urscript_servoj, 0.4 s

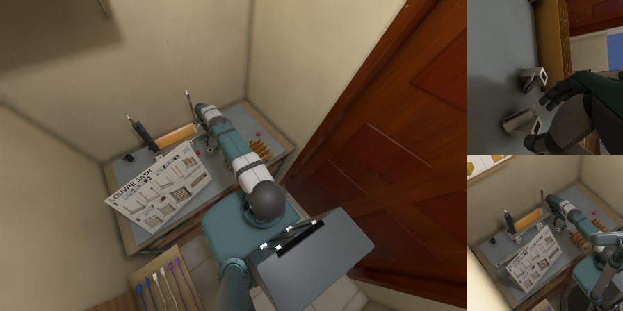R joints 3 90 33 104 133, 565 -13 856, -29 46 -84, -84 -54 0, 52, tips 15 14 124, 23 80 125, 6 81 125. Torso joints 759. Base. Camera -1 140 1695, 45 -25 -86, -49 -87 0
servoj([0.0549, 1.5739, 0.5813, 1.8227, 2.3203])
rq_move(118)
set_thumb([0.015, 0.014, 0.124])
set_index([0.023, 0.080, 0.125])
set_middle([0.006, 0.081, 0.125])
set_torso([0.759])
set_base([0.000, 0.000, 0.0000])

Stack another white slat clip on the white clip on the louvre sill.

servoj([0.0266, 1.6261, 0.5509, 1.8017, 2.3217])
rq_move(151)
set_thumb([0.015, 0.023, 0.124])
set_index([0.023, 0.071, 0.125])
set_middle([0.006, 0.072, 0.125])
set_base([0.000, 0.000, -0.0003])
